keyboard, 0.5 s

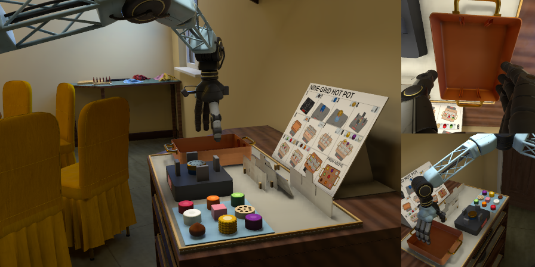R 25 302 1358, -1 100 0, -21 0 98, 140, tips 0 -83 177, 30 81 179, 0 81 178, -30 82 178. Camera 424, -1 23 97, 100 4 0

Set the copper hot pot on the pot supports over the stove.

> a7 f1 w8 z4
